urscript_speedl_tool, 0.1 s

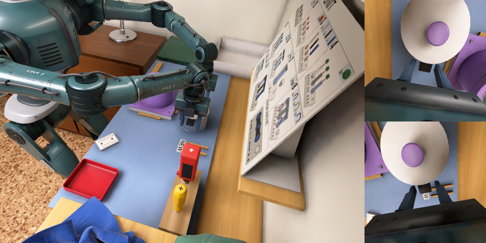R 68 576 553, 1 100 0, 96 -1 -27, 48. L 108 577 695, -1 100 1, -96 -1 28, 48. Base. Camera 654, 5 71 70, 100 -7 0

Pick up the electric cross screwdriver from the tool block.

speedl(in_tool([-0.041, 0.001, -0.098, 0.00, 0.00, 0.18]), a=5) # right
rq_move(89) # right
speedl(in_tool([-0.019, 0.001, -0.090, 0.00, 0.00, 0.00]), a=5) # left
rq_move(71) # left
set_base([0.000, 0.000, 0.00])
